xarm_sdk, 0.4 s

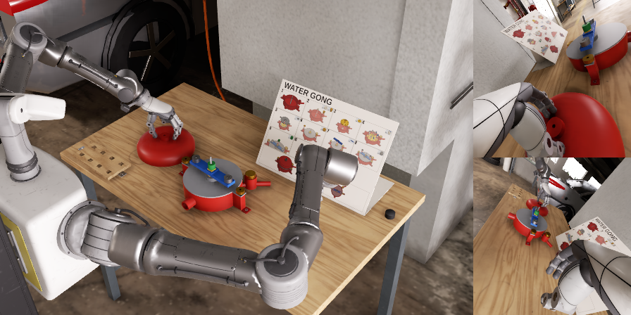R 609 -399 177, 0 0 -100, 48 87 0, 35, tips 14 25 134, 26 76 135, 7 77 136, -11 43 71. L 678 267 61, 0 0 -100, -64 77 0, 54, tips 13 -16 134, 26 -85 135, 7 -86 136, -11 -43 71. Base. Camera -378 -1061 1273, 57 54 -62, 66 -75 -3
right.set_servo_cartesian([608.8, -399.4, 176.8, 179.9, -0.2, 151.0])
right.set_gripper_position(286)
right.move_thumb(14.4, 25.1, 134.4)
right.move_index(25.9, 75.8, 135.3)
right.move_middle(7.0, 76.5, 135.9)
right.move_ring(-10.5, 43.4, 71.0)
left.set_servo_cartesian([677.9, 266.9, 61.3, -179.8, 0.1, -139.9])
left.set_gripper_position(441)
left.move_thumb(12.8, -15.6, 134.2)
left.move_index(25.8, -85.4, 135.4)
left.move_middle(6.8, -85.8, 135.6)
left.move_ring(-10.6, -43.2, 71.0)
base.move(0.0, 0.0, 0.0)

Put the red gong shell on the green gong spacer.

right.set_servo_cartesian([609.0, -399.3, 176.7, 179.9, -0.1, 151.1])
right.set_gripper_position(287)
right.move_thumb(14.3, 25.1, 133.7)
right.move_index(25.9, 75.4, 135.3)
right.move_middle(7.0, 76.3, 135.9)
right.move_ring(-10.5, 43.7, 70.6)
left.set_servo_cartesian([678.1, 267.0, 60.8, -179.8, 0.1, -139.9])
left.set_gripper_position(311)
left.move_thumb(14.4, -23.0, 134.2)
left.move_index(25.8, -76.6, 135.4)
left.move_middle(6.8, -75.9, 135.6)
left.move_ring(-10.6, -43.7, 70.5)
base.move(0.0, 0.1, 0.0)
